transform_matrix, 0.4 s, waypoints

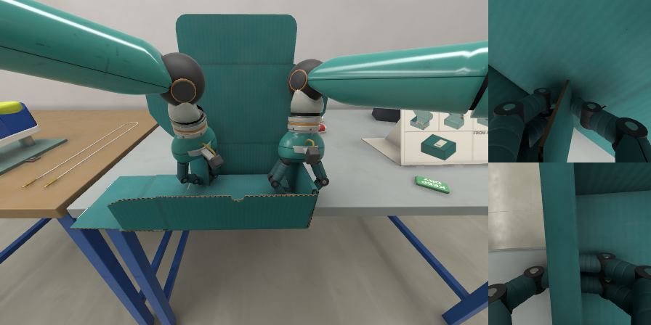R 493 -114 786, -23 0 -97, 0 100 0, 6, tips 0 -11 128, 12 11 130, -12 13 129. L 548 101 799, 28 3 -96, -62 77 -16, 0, tips 0 7 143, 12 -8 144, -12 -7 145. Base. Head 0 32. Camera 194 0 1060, 85 0 -52, 0 -100 0
right matrix: -0.973 -0.005 -0.233 0.493 -0.005 1.000 0.003 -0.114 0.233 0.005 -0.973 0.786; gripper: 0.006; thumb: 0.000 -0.011 0.128; index: 0.012 0.011 0.130; middle: -0.012 0.013 0.129
left matrix: -0.730 -0.624 0.279 0.548 -0.642 0.766 0.032 0.101 -0.234 -0.156 -0.960 0.799; gripper: 0.000; thumb: 0.000 0.007 0.143; index: 0.012 -0.008 0.144; middle: -0.012 -0.007 0.145
base: 0.000 0.000 0.000
head: 0.000 0.551

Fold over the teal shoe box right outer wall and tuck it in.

right matrix: -0.963 -0.008 -0.270 0.491 -0.006 1.000 -0.005 -0.114 0.270 -0.004 -0.963 0.768; gripper: 0.004; thumb: 0.000 -0.010 0.128; index: 0.012 0.010 0.130; middle: -0.012 0.014 0.129
left matrix: -0.738 -0.622 0.263 0.546 -0.636 0.771 0.040 0.102 -0.227 -0.138 -0.964 0.780; thumb: 0.000 -0.004 0.138; index: 0.012 0.003 0.142; middle: -0.012 0.004 0.141
